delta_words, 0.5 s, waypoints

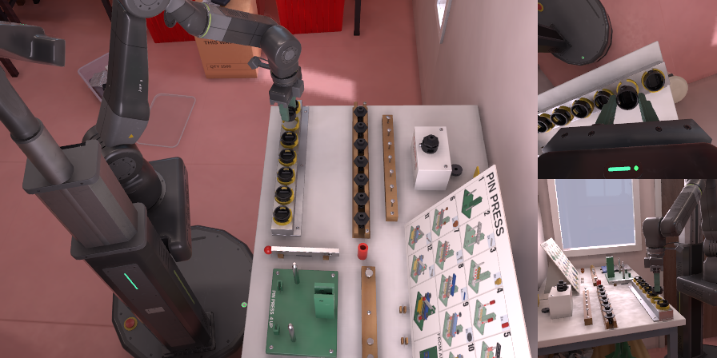R -61 1058 947, 0 100 0, 39 0 92, 38. Base. Camera 1155, -9 82 56, 99 11 0

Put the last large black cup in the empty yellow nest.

R left 2 down 14 ccw 4 close 10
